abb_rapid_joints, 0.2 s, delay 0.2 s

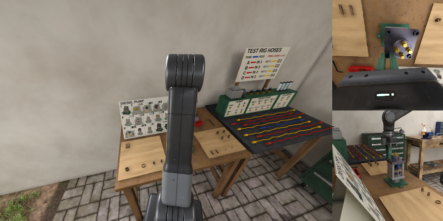R joints -1 32 89 0 59 152, 532 -57 159, 0 0 -100, -48 88 0, 12. Torso joints 458. Base. Camera -80 11 700, 83 11 -55, 13 -99 0
MoveAbsJ [-1.0,32.1,88.6,0.0,59.5,152.3], vmax, fine, tool0;
g_MoveTo 11.5;
Set_torso [458.2];
Set_base [0.0,0.0,0.0];

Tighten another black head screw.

MoveAbsJ [-1.0,32.1,88.5,0.0,59.6,154.5], vmax, fine, tool0;
g_MoveTo 26.5;
Set_base [0.0,0.1,0.0];
